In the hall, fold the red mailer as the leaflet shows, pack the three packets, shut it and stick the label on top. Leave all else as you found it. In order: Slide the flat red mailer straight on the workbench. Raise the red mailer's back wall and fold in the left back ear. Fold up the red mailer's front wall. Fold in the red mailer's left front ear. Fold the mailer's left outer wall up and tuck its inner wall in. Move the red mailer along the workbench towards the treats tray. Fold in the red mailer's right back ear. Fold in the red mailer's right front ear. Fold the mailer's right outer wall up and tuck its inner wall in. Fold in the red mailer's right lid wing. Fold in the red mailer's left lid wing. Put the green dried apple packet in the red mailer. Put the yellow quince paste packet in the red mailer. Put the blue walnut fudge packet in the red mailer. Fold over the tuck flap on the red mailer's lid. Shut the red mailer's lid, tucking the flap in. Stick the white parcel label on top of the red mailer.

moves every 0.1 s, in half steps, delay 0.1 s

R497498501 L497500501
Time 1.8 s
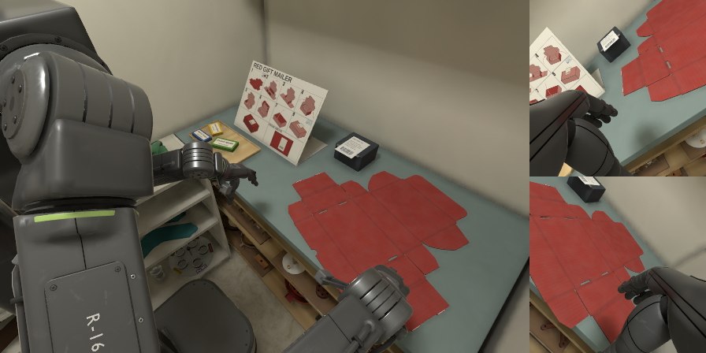C544 R543639305500600500569500573081t513490603i518589604m503590605r489590602l476588586e468582247 L475642380500600500431500427081t513510603i518411604m503411605r489410602l476412586e383611368

B502499494
B508498479
B516496461
B521495450
B521495450
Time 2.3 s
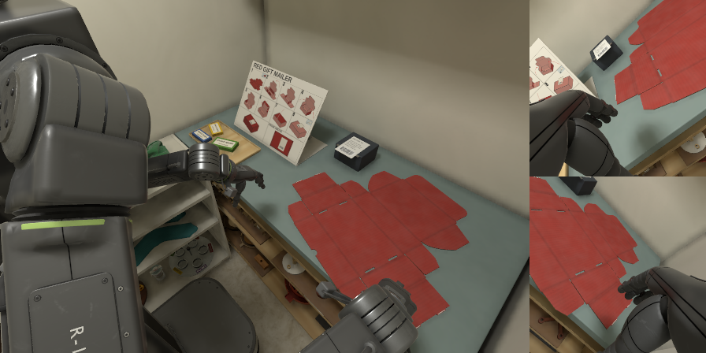C544 R544638297500600500574500567081t513490603i518589604m503590605r489590602l476588586e466582245 L481642376500600500426500433081t513510603i518411604m503411605r489410602l476412586e388611370

B516496460
B509498478
hold
hold
hold
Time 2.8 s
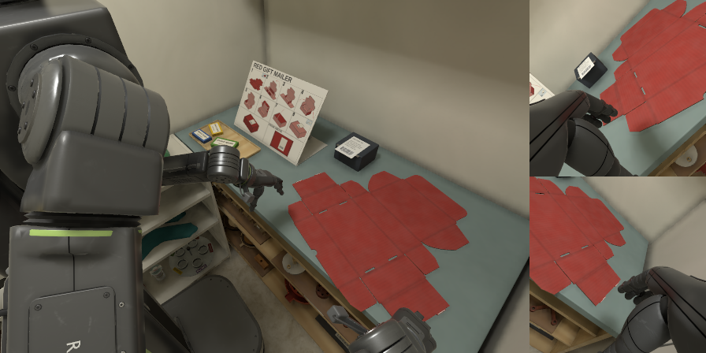C544 R546639287500600500580500560081t513490603i518589604m503590605r489590602l476588586e462582242 L491642372500600500420500440081t513510603i518411604m503411605r489410602l476412586e399611376

hold
hold
L502500500
hold
hold
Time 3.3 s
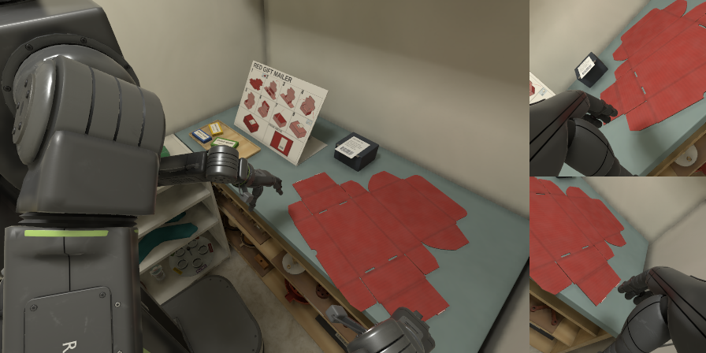C544 R546639287500600500580500560081t513490603i518589604m503590605r489590602l476588586e462582242 L491642372500600500420500440081t513510603i518411604m503411605r489410602l476412586e399611376

hold
L498498502
Re500506498 Le502508488
Re501510496 Le501514480
L498500500
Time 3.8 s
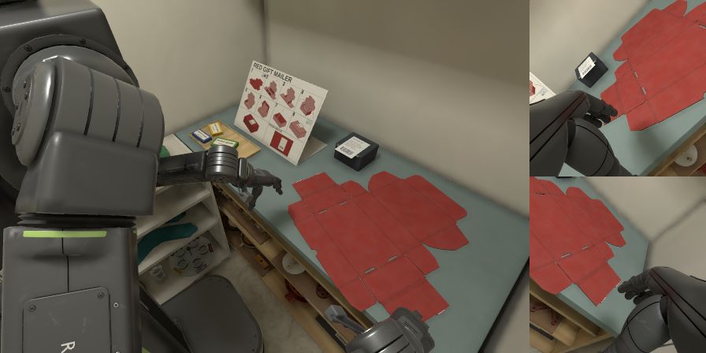C544 R546639287500600500580500560081t513490603i518589604m503590605r489590602l476588586e462582242 L491642372500600500420500440081t513510603i518411604m503411605r489410602l476412586e399611375

hold
hold
hold
R535488527500492498500 L532490533500504500500
R571480553500482498500 L566480562502510498500
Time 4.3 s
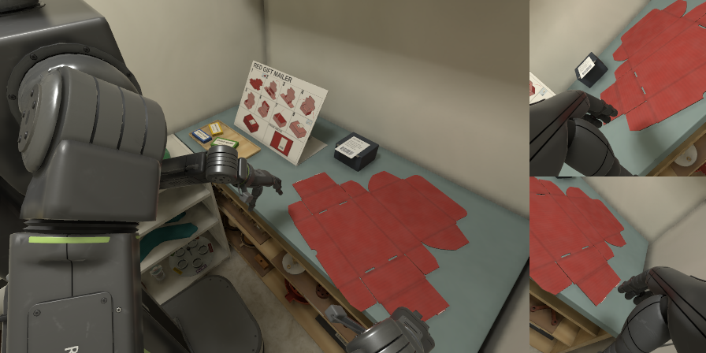C544 R546639287500600500580500560081t513490603i518589604m503590605r489590602l476588586e462583241 L491642372500600500420500440081t513510603i518411604m503411605r489410602l476412586e399613373

R601472573501476496500 L595470586502514498500e590500563
R610470578501474496500 L602468591502514498500e597492585
R610468578501476496500 L602466593502514498500e600482609
R606466576501476496500 L598466593502514498500e597466625
R604464576501476494500 L596466593503514496500e595452627
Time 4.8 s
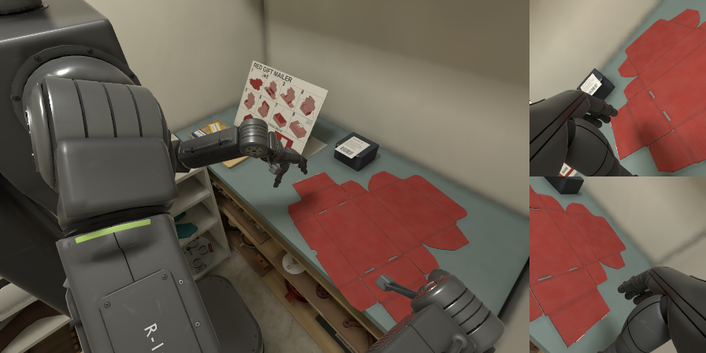C544 R568633302501600500568499573081t513490603i518589604m503590605r489590602l476588586e485582247 L511636390500600502414501448081t513510603i518411604m503411605r489410602l476412586e416612387

R604464576501474494500 L596466593503514496500e590442608
R608466576501474494500 L598466593503514496500e586432593
R603468573501476494500 L600466593502514498500e583426572
R571474555501482496500 L600466593503514496500e584418563
L592466588503514496500e578414550
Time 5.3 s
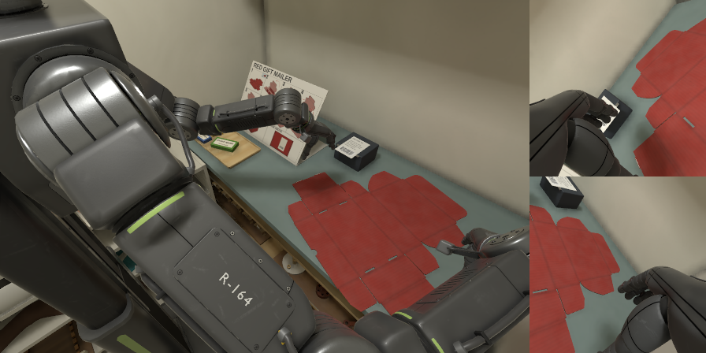C544 R591627318504600501554497584081t513490603i518589604m503590605r489590602l476588586e509581265 L533630410501600504409503458081t513510603i518411604m503411605r489410602l476412586e435599410

R505492511 L562474561e554436532
hold
hold
hold
hold
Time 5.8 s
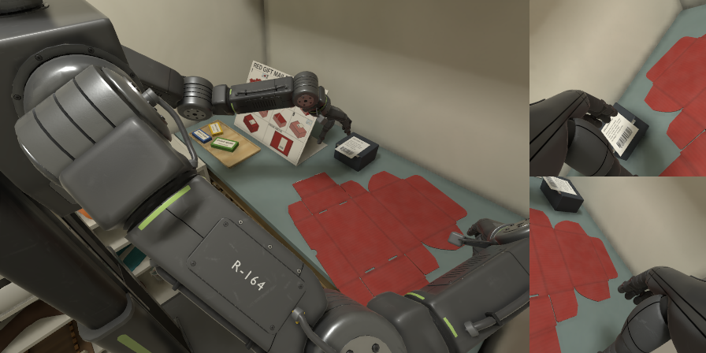C544 R593626320505600501551496586081t513490603i518589604m503590605r489590602l476588586e513581270 L544626419503600505407504462081t513510603i518411604m503410605r489410602l476412586e445588416

hold
L498500502
R496496501
R494496501
R494496501
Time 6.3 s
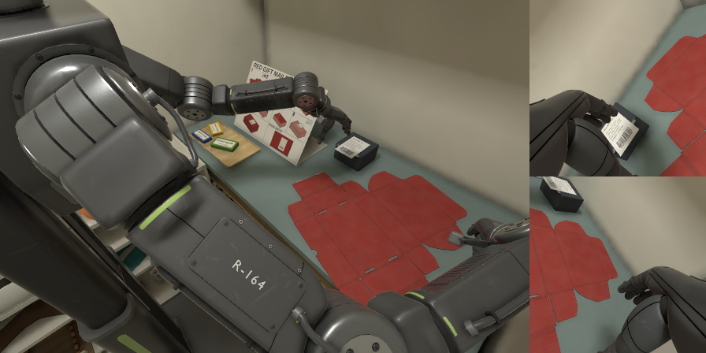C544 R594626320505600501551496586081t513490603i518589604m503590605r489590602l476588586e513581270 L544626420503600505407505462081t513510603i518411604m503410605r489410602l476412586e445588416

hold
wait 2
R496504499e499512506 L496504499e504504499
R496516499e499524506 L496516499e504516499
R496530501e501538506 L496532499e504532499
R498544502e501548504 L498546502e504542499
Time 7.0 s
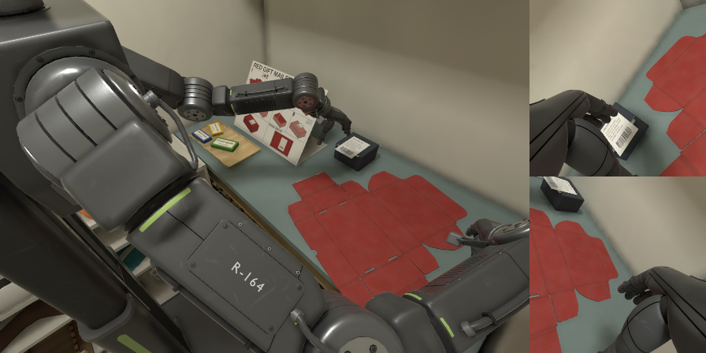C544 R593627320505600502551496586081t513490603i518589604m503590605r489590602l476588586e512582270 L544627420503600505407505462081t513510603i518411604m503410605r489410602l476412586e445589416

R498558502e501554506 L498558502e503550496
R498562500e501556506 L498562500e503552496
R496558499e501556504 L496558499e503552496
R496552499e501554504 L496552499e502550498
R496550499e501554504 L496550501e502550498
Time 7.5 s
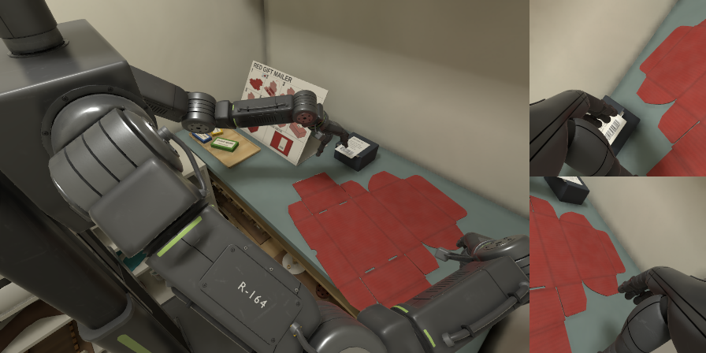C544 R593639320505600501551496586081t513490603i518589604m503590605r489590602l476588586e512593271 L544639420503600505407505462081t513510603i518411604m503410605r489410602l476412586e445600416

R496550501e501552504 L496550501e504550499
R496550501e501552504 L496550499e504550499
R498548502e502552502 L498550500e504548499
R498548500e502552502 L498548500e504550499
R498548500e502554502 L498550500e504550499
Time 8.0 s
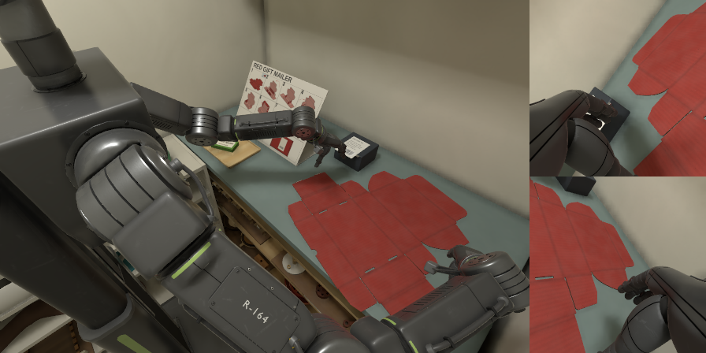C544 R593650321505600501551496586081t513490603i518589604m503590605r489590602l476588586e512605271 L544651420503600505407505462081t513510603i518411604m503410605r489410602l476412586e445611416

R496550499e502554502 L496550499e502552498
R496550499e502554502 L496550499e502550498
R496548499e502552502 L496548501e502550498
R498542500e502550502 L498542502e504548501
R498530502e502542500 L498532502e504540501
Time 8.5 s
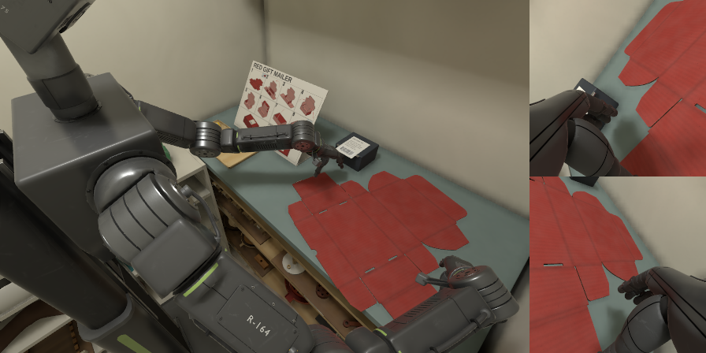C544 R593662320505600501551496586081t513490603i518589604m503590605r489590602l476588586e512616271 L544662420503600505407505462081t513510603i518411604m503410605r489410602l476412586e445623416

R498516502 Le504524501
L496506499
L496500499
hold
hold
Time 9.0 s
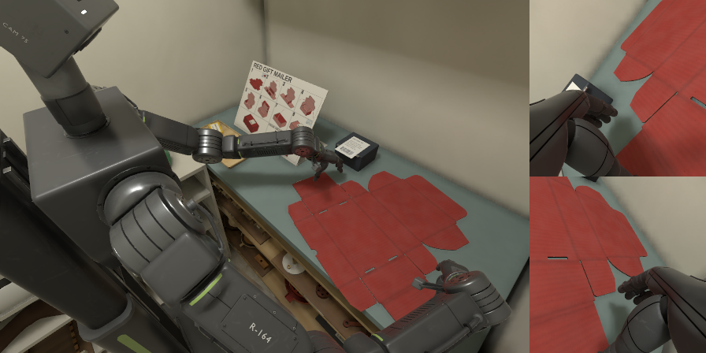C544 R593666321505600501551496586081t513490603i518589604m503590605r489590602l476588586e512621270 L544666420503600505407505462081t513510603i518411604m503410605r489410602l476412586e445629416

R498534502491500505500 L498534500496500512500e518482501
R500562502484502510500 L500562500493500521500e533466497
R500566502482502510500 L500564502491500521500e535462495
R500544502487500506500 L500542502494498513500e527470494
R498524502492500503500 L498524502497500508500e519480497
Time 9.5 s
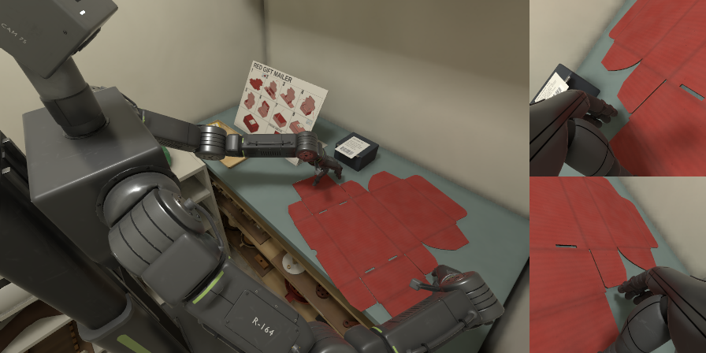C544 R593674320500600495552504585081t513490603i518589604m503590605r489590602l476588586e514623275 L544674419494600502407495462081t513510603i518411604m503410605r489410602l476412586e449625416

R496514501 L496514499497500504500e517486496
R496508499498500502500
R498508502498500502500
L498508502
R498506502
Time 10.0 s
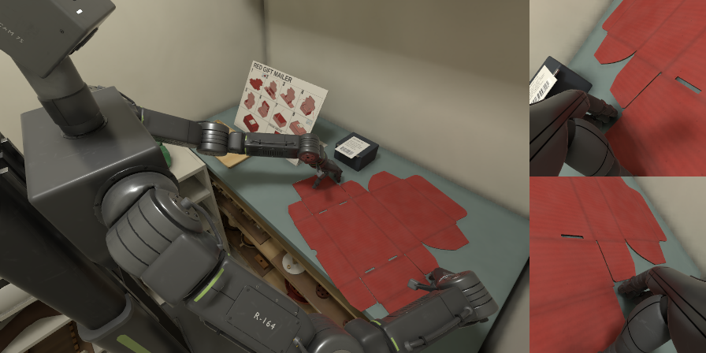C544 R593677321499600492552508585081t513490603i518589604m503590605r489590602l476588586e515623278 L544677419491600500408492462081t513510603i518411604m503409604r489410602l476412586e451622416

L498508502499500504500
Rm501499501
Lm501501502
hold
Rm501498502 L496508499
R490502503 L493506493
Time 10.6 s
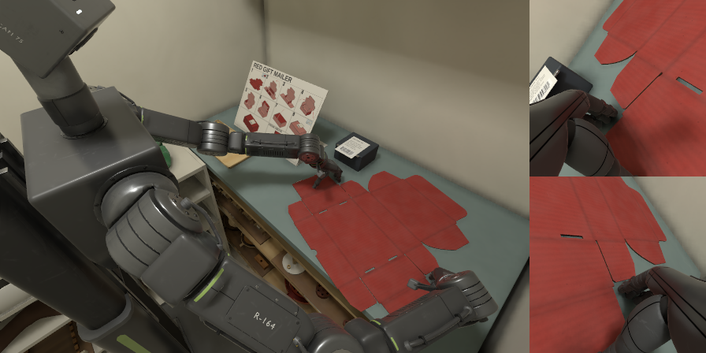C544 R593677321500600492552507585081t513490603i518589604m503590605r489590602l476588586e515623278 L544677420492600501408492462081t513510603i518411604m503410605r489410602l476412586e452622416

R481500503 L486502486e493502509
R472502500 L467502477e476512527
R468502495 L446504470497498504500m502503501
R465502491m502497501 L430504468m501505501
R463502491m502495501 L424504467m501506501
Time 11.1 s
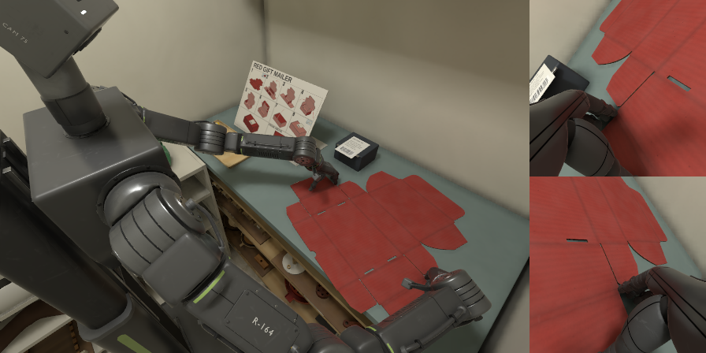C544 R590677321500600491552508585081t513490603i518589604m503592605r489590602l476588586e513624274 L539677416491600501408492461081t513510603i518410604m504406605r489410602l476412586e448624420

R463502491498498502500 L424504467m500507501e447530529
R465504491m501495501 L426504467498498502500m500507501e452514536
R467504491500496502500m501495500 L426504467e459500545
R465504493 L424504469m500506501e462498541
R464504495 L424504469499498504500e461506531
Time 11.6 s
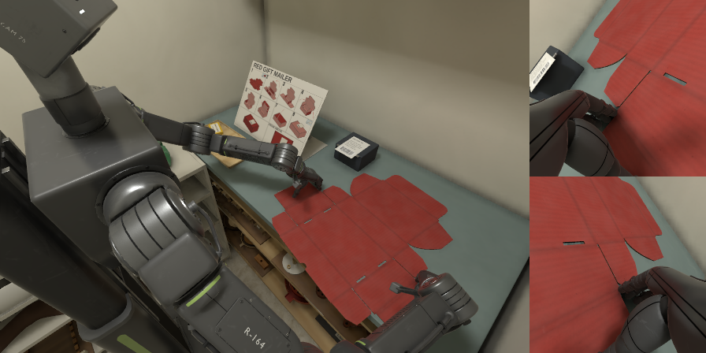C544 R583677319500600491551507586081t513490603i517590604m504590605r489590602l476588586e509624267 L524677409492600500409493460081t513510603i518410604m504410605r489410602l476412586e436629427

R466502499498498502500m501496501 L424504469499496504500i500501501e459514518
R465502503498496502500 L424504467e458518512
R467502507m500497501 L426504467497496504500e462510515
R467504507500496502500m500498501 L426504467e479482535
R467504507500496502500 L430504470i501500500m500503501e497454550
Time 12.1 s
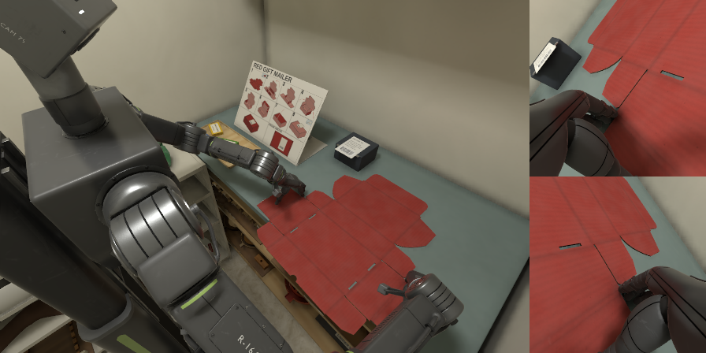C544 R577677319500600491550508586081t513490603i517590604m503588605r489590602l476588586e505623263 L509677402492600500410493458081t513510603i517412605m504411605r489410602l476412586e427632433

R473504506i501499501m501499501 L441504477499498504500e507448548
R481504505m501500501 L458504484i501499500e510460532
Ri502499501 L475504490m499504501e506478515
R492502501499498504500m502500500 L486502496496500501500i500499500e499492508
R496492499511500508500 L490492503493498491500e482498512
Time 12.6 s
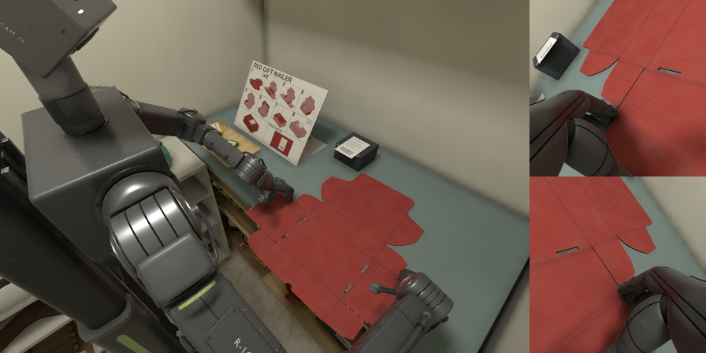C544 R573677320500600492549507587081t513489603i518589604m503588606r489590602l476588586e503623261 L500677398492600501410493457081t513511603i518411604m503409605r489410602l476412586e427624440

R500478498523504509500m502501500 L491478507489496478500
R505466497533506511500m500501500 L493466509486494470500
R505460497533506511500i499500500 L495462509484494467500m500498500
R505472497523504507500i499501500 L495474505489494476500m501497499
hold
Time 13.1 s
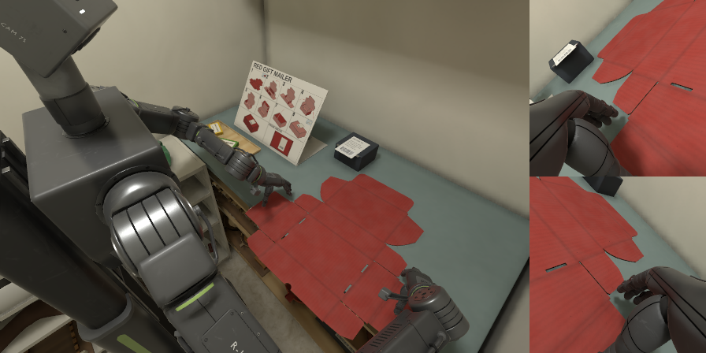C544 R574671320493599512551494586081t513489603i518589604m504589606r489590602l476588586e502624260 L499671399511599492411505454081t513511603i518412605m503412606r489410602l476412586e418624445

R500496500504502503500 Lm500498499
hold
hold
hold
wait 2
L496498501
